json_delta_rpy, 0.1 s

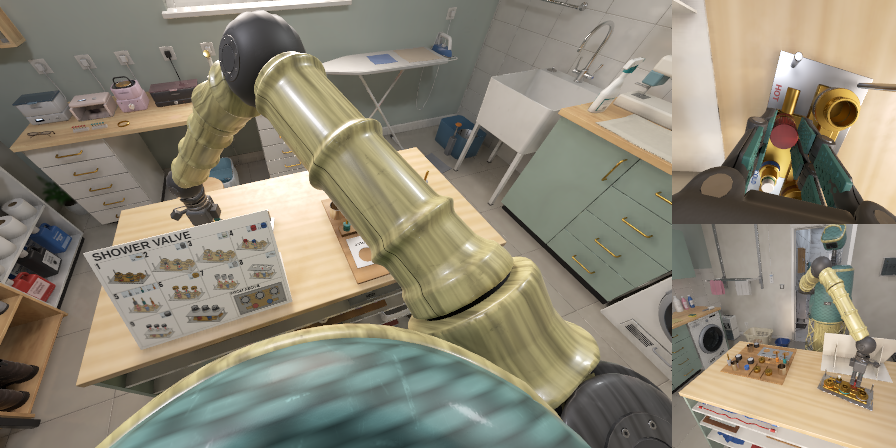R 750 231 922, 0 0 -100, 98 -20 0, 30. Base. Head -16 50. Camera 125 -21 1615, 61 -17 -77, -27 -96 0

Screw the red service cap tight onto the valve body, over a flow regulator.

{"arm": {"grip": 0.37}}
